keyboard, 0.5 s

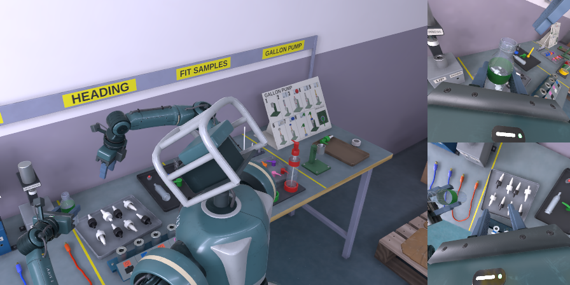R -362 760 1080, -32 94 10, 32 1 95, 40. L -468 832 971, 15 24 96, 99 0 -15, 42. Base. Camera 1052, 0 51 86, 100 0 0

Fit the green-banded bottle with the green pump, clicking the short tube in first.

L> x9 B -22 -63 -3.5
